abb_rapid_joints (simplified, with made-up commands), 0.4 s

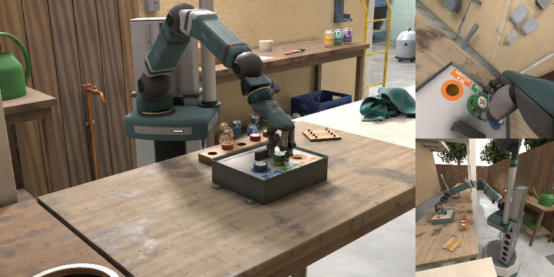R joints -42 40 73 30 -2, 568 484 83, 1 -1 -100, 72 69 0, 16, tips 9 25 125, 21 66 126, 7 44 70. Torso joints 491. Base. Camera 1771 571 511, -93 -21 -30, -21 98 -3
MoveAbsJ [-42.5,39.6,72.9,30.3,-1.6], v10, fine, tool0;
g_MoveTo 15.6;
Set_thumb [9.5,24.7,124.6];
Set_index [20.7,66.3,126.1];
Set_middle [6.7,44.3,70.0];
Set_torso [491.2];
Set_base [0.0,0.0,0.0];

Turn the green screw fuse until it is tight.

MoveAbsJ [-42.4,39.5,72.9,30.4,-1.6], v10, fine, tool0;
g_MoveTo 17.2;
Set_thumb [17.2,20.7,124.7];
Set_index [14.1,69.5,126.1];
Set_middle [6.7,44.2,70.1];
Set_base [-0.1,0.0,0.0];
